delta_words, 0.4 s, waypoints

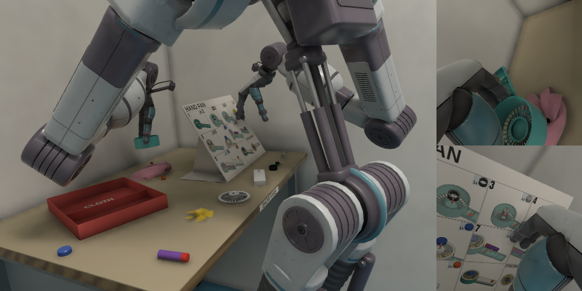R 118 170 1275, 0 100 0, -61 0 79, 119, tips 21 -14 152, 30 130 154, 6 130 155. L -286 202 1184, -14 98 -11, 25 -7 -97, 86, tips 22 -6 154, 30 -113 155, 6 -111 154. Base. Camera 358, -2 21 98, 100 8 0

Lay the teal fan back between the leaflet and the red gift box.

R right 0 tipaway 0 L right 1 up 31 near 95 tipnear 2 ccw 8 close 15t500485500i500509500m500506500
